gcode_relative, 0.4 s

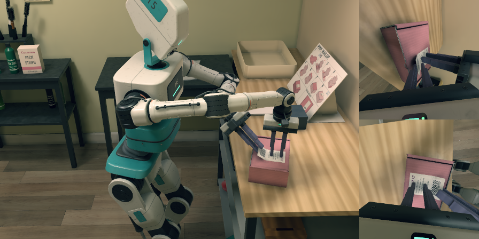R 567 -4 93, -1 0 -100, -100 -2 1, 27. L 493 -3 107, 75 -26 -61, 63 1 78, 13. Base. Camera 563 -1318 1031, -25 82 -52, 96 28 -3

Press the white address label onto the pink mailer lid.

T1 G91 G1 X-0.3 Y-0.1 Z0.0 A0.1 B-1.5 C-0.1 S27.0
T2 G91 G1 X-30.7 Y26.4 Z31.9 A6.0 B2.4 C7.4 S59.6
